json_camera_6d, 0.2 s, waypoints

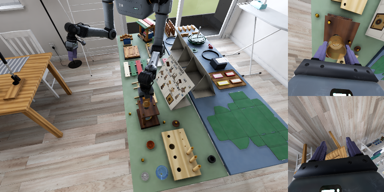R -556 -299 1038, -22 83 51, 4 53 -85, 64. L 14 32 914, 4 63 78, 97 -21 12, 55. Base. Camera 974, -3 -62 -78
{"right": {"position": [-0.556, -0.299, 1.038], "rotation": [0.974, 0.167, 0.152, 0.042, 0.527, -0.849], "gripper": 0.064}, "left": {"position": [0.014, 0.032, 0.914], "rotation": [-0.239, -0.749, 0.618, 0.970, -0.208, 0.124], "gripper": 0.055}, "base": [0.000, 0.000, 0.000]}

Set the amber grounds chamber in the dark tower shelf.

{"right": {"position": [-0.556, -0.299, 1.038], "rotation": [0.974, 0.167, 0.152, 0.042, 0.527, -0.849], "gripper": 0.064}, "left": {"position": [0.014, 0.033, 0.916], "rotation": [-0.240, -0.748, 0.619, 0.970, -0.208, 0.124], "gripper": 0.045}, "base": [0.000, 0.000, 0.000]}
